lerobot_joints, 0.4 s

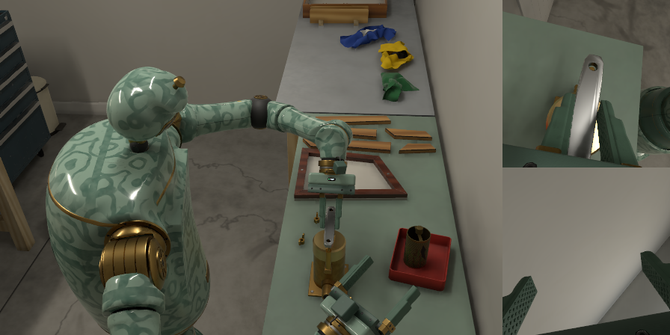R joints 11 65 -15 120 55 23 -14, 507 -279 356, 75 51 42, -49 86 -17, 106. L joints 77 35 -71 98 -100 84 -69, 456 38 207, -13 -63 -77, -98 21 0, 24. Torso joints 375. Base. Camera 282 -943 1104, 0 81 -59, 100 -4 -7
{"right_j1.pos": 10.8, "right_j2.pos": 64.7, "right_j3.pos": -15.3, "right_j4.pos": 119.6, "right_j5.pos": 55.0, "right_j6.pos": 23.2, "right_j7.pos": -13.8, "right_grip.pos": 96, "left_j1.pos": 77.4, "left_j2.pos": 35.1, "left_j3.pos": -70.7, "left_j4.pos": 98.2, "left_j5.pos": -100.4, "left_j6.pos": 84.4, "left_j7.pos": -69.4, "left_grip.pos": 22, "t1.pos": 375.0, "forward.pos": 0.0, "left.pos": 0.0, "turn_left.pos": 0.0}

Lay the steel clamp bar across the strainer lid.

{"right_j1.pos": 10.7, "right_j2.pos": 64.7, "right_j3.pos": -15.3, "right_j4.pos": 119.6, "right_j5.pos": 55.0, "right_j6.pos": 23.2, "right_j7.pos": -13.8, "right_grip.pos": 96, "left_j1.pos": 76.9, "left_j2.pos": 35.1, "left_j3.pos": -70.9, "left_j4.pos": 97.9, "left_j5.pos": -100.6, "left_j6.pos": 83.9, "left_j7.pos": -69.7, "left_grip.pos": 12, "t1.pos": 375.1, "forward.pos": 0.0, "left.pos": 0.1, "turn_left.pos": 0.0}
